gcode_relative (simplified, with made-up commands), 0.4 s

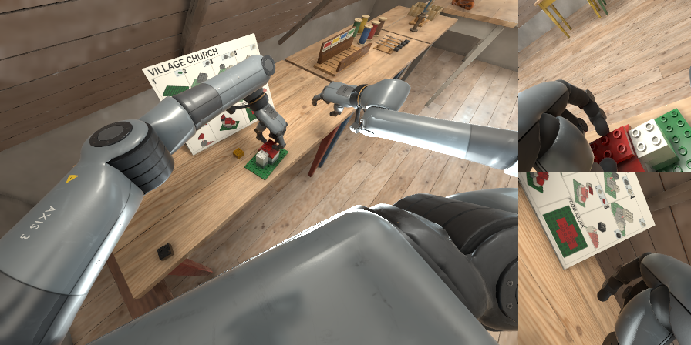R 498 -479 128, 46 -27 -85, 83 47 31, 36, tips 17 10 123, 27 82 125, 6 43 75, -13 40 66. L 462 -240 75, -1 4 -100, 81 59 2, 14, tips 18 -24 109, 26 -65 109, 6 -45 63, -14 -43 57. Camera 113 -30 531, 49 -23 -84, -43 -90 0

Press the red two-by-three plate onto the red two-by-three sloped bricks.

T2 G91 G1 X-0.5 Y-0.5 Z-4.5 A0.0 B0.0 C0.0 S0.0
